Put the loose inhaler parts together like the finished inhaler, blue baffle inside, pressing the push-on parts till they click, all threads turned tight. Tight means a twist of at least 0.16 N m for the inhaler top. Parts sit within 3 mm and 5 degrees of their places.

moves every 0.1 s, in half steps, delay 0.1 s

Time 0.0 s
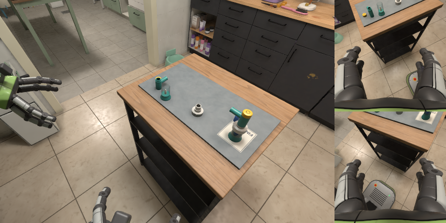C548 R484596268516572568595508470126t518426647i518574647m482574647r482426647e419582182 L408596346572565525524512404126t518574647i518426647m482426647r482574647e392583264

hold
B504498501
B515494502
B529488504
B542483506
B550480508
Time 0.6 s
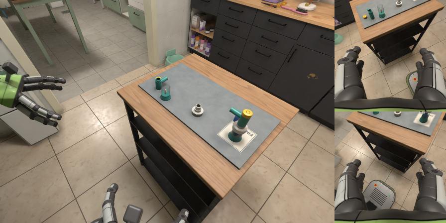C548 R493595272516571568595507471126t518426647i518574647m482574647r482426647e431582185 L416595349572564526525511404126t518574647i518426647m482426647r482574647e403583267

B554479508
B552479508
B545482507
B534486505
B521492503
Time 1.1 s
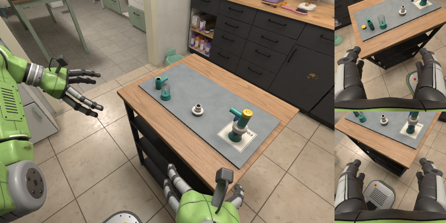C548 R520596283513572568596508473126t518426647i518574647m482574647r482426647e457582193 L442596357571565528527512404126t518574647i518426647m482426647r482574647e428583275

hold
hold
hold
hold
hold
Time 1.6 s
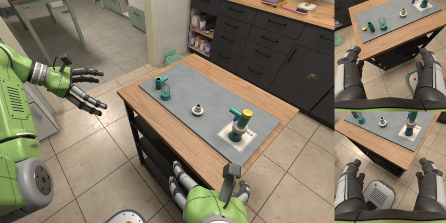C548 R520595283513572569596507473126t518426647i518574647m482574647r482426647e459582194 L441596357571564528528511405126t518574647i518426647m482426647r482574647e429583276

hold
hold
hold
hold
R497502510506496501500t500502500i500499500m500499500r500501500 L512498513t500498500i500502500m500502500r500498500
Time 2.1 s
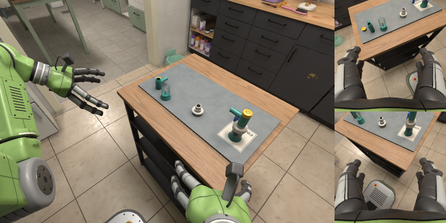C548 R521596283513572568596508473126t518426647i518574647m482574647r482426647e459582194 L443596358571565528527512405126t518574647i518426647m482426647r482574647e430583276

R497506527511490502500t500507500i500493500m500493500r500507500 L534496529t500493500i500507500m500507500r500493500
R496510552520482503500t500512500i500488500m500488500r500512500 L567494547498498501500t500488500i500512500m500512500r500488500
R493512575527478503500t500511500i500489500m500489500r500511500 L597494560495496504500t500489500i500511500m500511500r500489500
R490516587528480501500t500508499i500490499m500490499r500510499 L615492562495494506500t500491500i500511500m500511500r500489500
R486516592528482501500t500506500i500490500m500490500r500510500 L622492554493494508500t500494500i500511500m500511500r500489500
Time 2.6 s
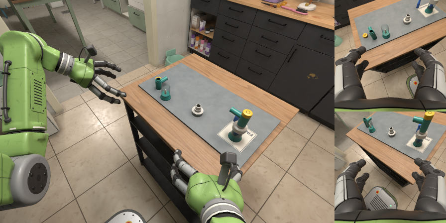C548 R519598299501558581599513490104t518440647i518560647m482560647r482440647e465586198 L462595370568568527529509405103t518560647i518440647m482440647r482560647e422586284

R483514595528486501500t500505500i500496500m500496500r500504500 L625492542492490509500t500496500i500511500m500511500r500489500
R479514595526490501500t500506500i500496500m500496500r500504500 L628492532490488513500t500495500i500511500m500511500r500489500e517500577
R477514597523492501500t500500501i500492500m500492500r500508500e526516511 L630492521488486514500t500493500i500511500m500511500r500489500e535496578
R475514598523494501500t500514501i500470498m500470498r500530498e544514532 L631490512488486514500t500492500i500511500m500511500r500489500
R475514601522496499500t500501500i500500499m500500499r500500499 L631490503486484515500t500491500i500512500m500512500r500488500
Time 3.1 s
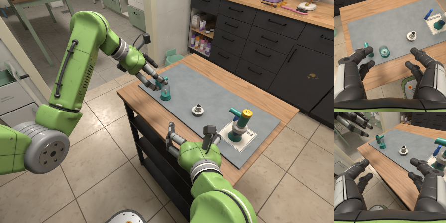C548 R514602325493539592599514502080t518448648i518544647m482544647r482456647e477591204 L495593378557578526538503407077t518550647i518457647m482457647r482543647e428585304

R472518600520498500500t500500499i500508500m500508500r500492500 L631492493487484517500t500491500i500512500m500512500r500488500
R471516599519500499500 L630492484487482517500t500491500i500512500m500512500r500488500
R468516598516502498500 L628494475487482517500t500492500i500505500m500505500r500495500
R467516599515506497500 L628496468489484516500t500489500i500505500m500505500r500495500
R465518598514508495500 L628498465491486514500i500501500m500501500r500499500
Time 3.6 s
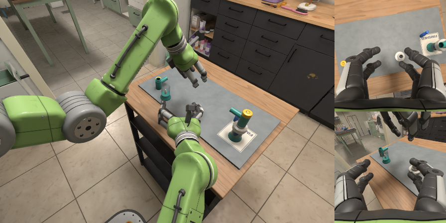C548 R507606352494525597599513503088t518448647i518552647m482552647r482448647e486594219 L529593374540589523551499414049t518536647i518470647m482470647r482530647e452575317

R463522595510510493500 L627504460491486512500t500490498i500517496m500517496r500483496
R462522590506514491500 L624508456493486510500t500498500i500502500m500502500r500498500
R465518571503514490500 L616516454496490508500t500494499i500506499m500506499r500494499
R468514548502512489500 L607522456496492505500t500499500i500494501m500494501r500507501
R474510529500510490500 L585532460
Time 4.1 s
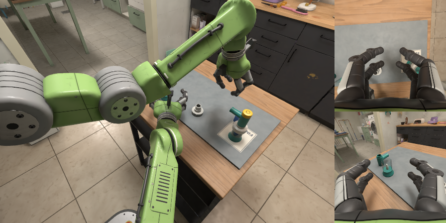C548 R499612373507521598600504492088t518448647i518552647m482552647r482448647e487591235 L561597363528594521560500420032t518526646i518478646m482478646r482522646e476560318

R480504517500508493500 L559540466500498500500t500501501i500495501m500495501
R488502507499506496500 L529540476
R492500503499504496500 L510532487
L500522493
R497500500 L496512498500500500500
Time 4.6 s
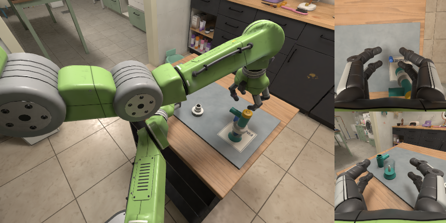C548 R497613376512520597599500487088t518448647i518552647m482552647r482448647e486591238 L569606358527594521561500421038t518527647i518473647m482473647r482527646e481559316

L499504498
L499502498
hold
hold
hold
hold
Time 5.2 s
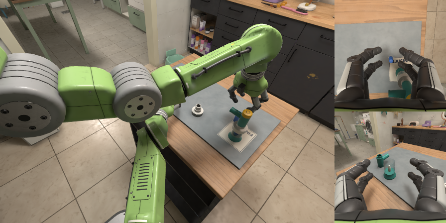C548 R496613376512521597599500488088t518448647i518552647m482552647r482448647e486591238 L569607358527594521561500421038t518527647i518473647m482473647r482527646e481559316

hold
L499498498
R498498497 L498496497
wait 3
R498508504 L499510496t500495500i500505500m500505500r500496501
R497518510 L498522494t500494500
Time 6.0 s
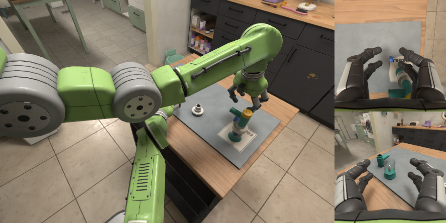C548 R496613376512521597599500487088t518448647i518552647m482552647r482448647e486591239 L569607358527594521561500421038t518527647i518473647m482473647r482527646e481559316

R498528521 L497530492t500494500i500506500m500506500r500495500
R500532530 L498532494t500494500i500506500m500506500r500494500
R499530536 L498530497t500494500i500506500m500506500r500494500
R500524537 L499522498t500494500i500506500m500506500r500494500
R501514532498500501500 L499510498t500494500i500506500m500506500r500494500
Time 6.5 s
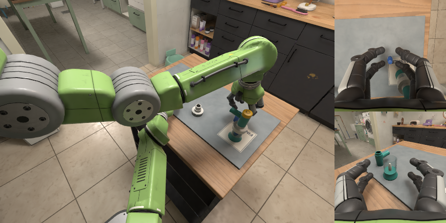C548 R497620383512520597599500487088t518448647i518552647m482552647r482448647e486590248 L569615357527594521561500421018t518517647i518482647m482482647r482519647e480562315

R501506522 L496504498t500494500i500506500m500506500r500494500
R499504508 Lt500494500i500506500m500506500r500494500
L498500497t500494500i500506500m500506500r500494500
Lt500494499i500506499m500501499r500499499
Lt500496500i500506500r500499499
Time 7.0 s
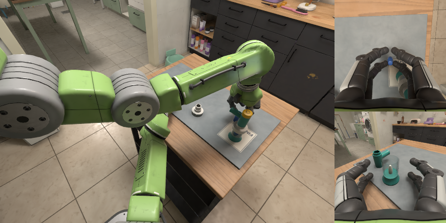C548 R497622387512521597599500487088t518448647i518552647m482552647r482448647e486589252 L569616357527594521561500421000t518507647i518491647m482488648r482513648e480562315

Lt500497499i500505498m500508497r500492497
Lt500498498
R500498500 L499498498i500504497
hold
Lt500497499
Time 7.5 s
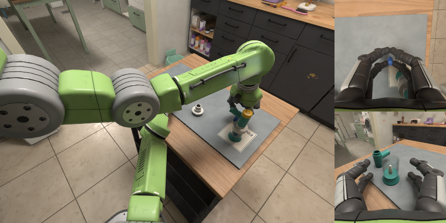C548 R497622388512521597599500487088t518448647i518552647m482552647r482448647e486589252 L569616357527594521561500421000t518506646i518493646m482489647r482513647e480562315

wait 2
Rt500498501i500503500m500491500r500509500
Rt500502502i500501501
Rt500502502i500501501m500494501r500505501
Rt500500502i500501501m500496502r500504502
Rt500497501i500502501m500496502r500504502
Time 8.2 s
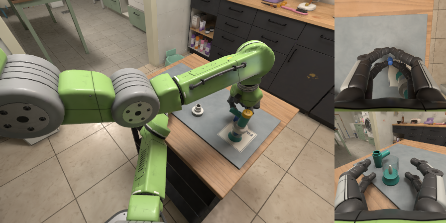C548 R497622388512521597599500487089t518449649i518554648m482544648r482456648e486589252 L569616357527594521561500421000t518506646i518493646m482489647r482513647e480562315

Rt500496500i500503500m500495501r500505501
Rt500495500i500503500m500494500r500506500
Rt500495500i500503500m500493500r500507500
Rt500496500i500503500m500494500r500506500
Rt500496499i500503500m500495500r500505500
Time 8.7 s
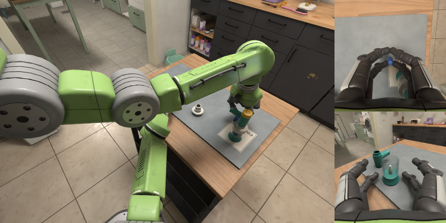C548 R497622388512521597599500487101t518441649i518558648m482535649r482464649e486589252 L569616357527594521561500421000t518506646i518493646m482489647r482513647e480562315

Rt500496499i500503500m500495500r500505500
Rt500496500m500495500r500505500
Ri500503500m500495500r500505500
Rt500498500m500495500r500505500
Rt500496499i500503500m500495500r500505500 Lt500498498
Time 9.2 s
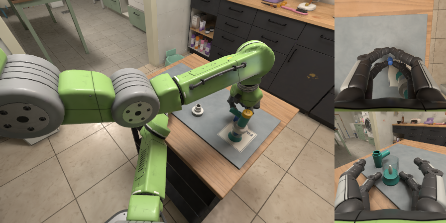C548 R497622388512521597599500487110t518436649i518562648m482529649r482471649e486589252 L569616357527594521561500421000t518506646i518493646m482489647r482513647e480562315

Ri500503500m500495500r500505500 Lt500498498
Rt500497500m500495500r500505500 Lt500498499
Rt500498500i500503500m500495500r500505500
Rt500497500i500503500m500494500r500506500
Rt500496499
Rt500496499i500503499 L499498498
Rt500496499i500504499 L499496498
Rt500496499 L497484500500498500500i500503499
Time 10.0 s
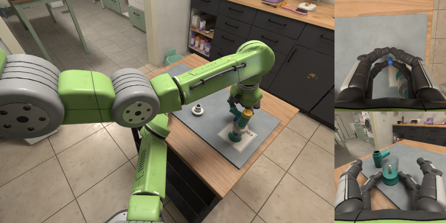C548 R497622388512521597599500487125t518428647i518569648m482526650r482473650e486589252 L569616357527594521561500421000t518506646i518493646m482489647r482513647e480562315

L496462501
L479436508500498500500
L448412524500496500500
L414412539500492500500
L391426551500488500500
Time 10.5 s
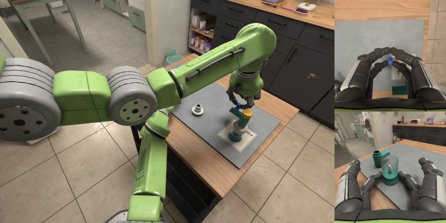C548 R497622388512521597599500487126t518424647i518572647m482526650r482473650e486589252 L561601360527594522563500422000t518506646i518493646m482489647r482513647e474562316

R499498498 L378448558500484503500i500504498
L372464562500482503500
L370476564500482503500
L370482564500482503500e440518517
L370488564500484503500
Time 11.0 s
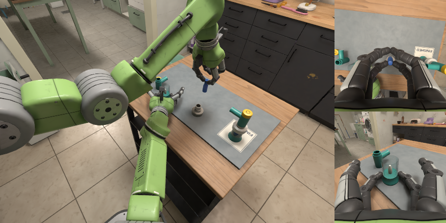C548 R497622388512521597599500487126t518425647i518572647m482526650r482473650e486589252 L529590377524594526573500432000t518506646i518493646m482489647r482513647e457566320

L369498562500486503500i500503499
L383512554500490503500
L413526540498494501500
L446534525
L477534509501498502500
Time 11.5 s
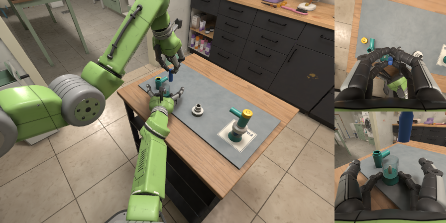C548 R497622388512521597599500487126t518425647i518572647m482526650r482474650e486589252 L501593391522594527579499439000t518506646i518493646m482489647r482513647e444571321

L496526501
L500516497
hold
L498502497
hold
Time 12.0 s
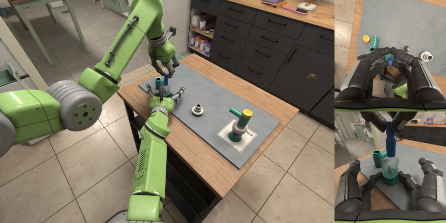C548 R497622388512521597599500487126t518425647i518572647m482526650r482473650e486589252 L500598392521594527580500440000t518506646i518493646m482489647r482513647e443573320

hold
hold
hold
L500498497
hold
L502498496
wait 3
L498506497
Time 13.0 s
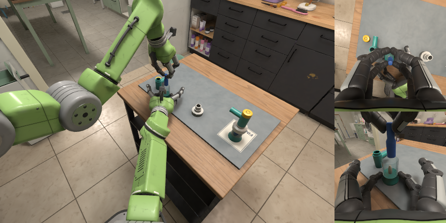C548 R497622388512521597599500487126t518425647i518572647m482526650r482473650e486589252 L500598392521594528580500440000t518506646i518493646m482489647r482513647e443573320

L496514495498500501500
L495520494
L496522495
L498526497
L500526497
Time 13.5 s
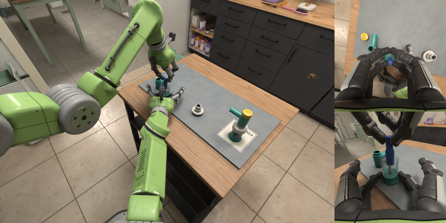C548 R497622388512521597599500487126t518425647i518572647m482526650r482473650e486589252 L499604391520594527580500440000t518506646i518493646m482489647r482513647e442575318

L500526497e498518497
L500522497
L499516498
L500510497
hold
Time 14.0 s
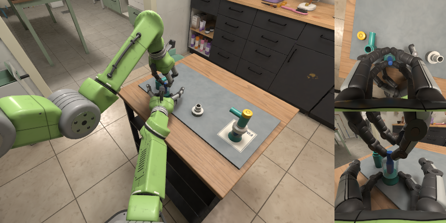C548 R497622388512521597599500487126t518425647i518572647m482526650r482473650e486589252 L499610391520594527580500440000t518506646i518493646m482489647r482513647e442578318

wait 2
Lt500501500i500501499m500505498r500495498
L500500497t500513502i500488501m500492500r500507500
Lt500526501i500475501m500479500r500520500
Lt500528500i500472501m500475500r500524500
Li500480500r500520499
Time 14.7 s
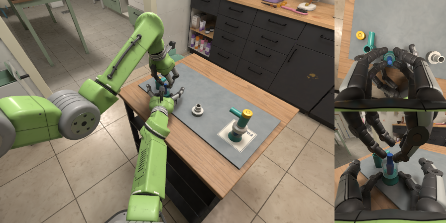C548 R497622388512521597599500487126t518425647i518572647m482526650r482473650e486589252 L499610391520594527580500440031t518525648i518477647m482477647r482524647e442578317

Lm500489499r500510499
Lm500496499r500503499
hold
hold
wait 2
L498494497
